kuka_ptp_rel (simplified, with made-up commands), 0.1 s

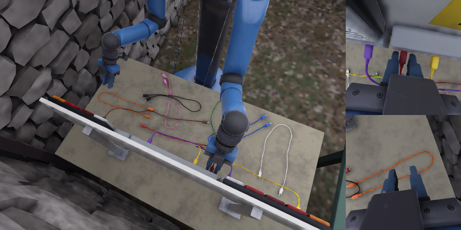R joints 1 0 119 1 -87 -1, 531 -219 154, 53 0 -85, 0 -100 0, 26. L joints 24 26 108 7 -104 -10, 601 415 272, 49 9 -86, 18 -98 0, 19. Torso joints 683. Base. Camera 743 393 1042, -27 -26 -93, -59 81 -5

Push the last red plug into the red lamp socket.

R: PTP_REL {A1 0.01, A2 0.06, A3 -0.10, A4 0.01, A5 0.01, A6 -0.01}
L: PTP_REL {A1 -0.53, A2 -0.54, A3 2.55, A4 0.39, A5 -2.03, A6 -1.17}
L: GRIP(26.4)
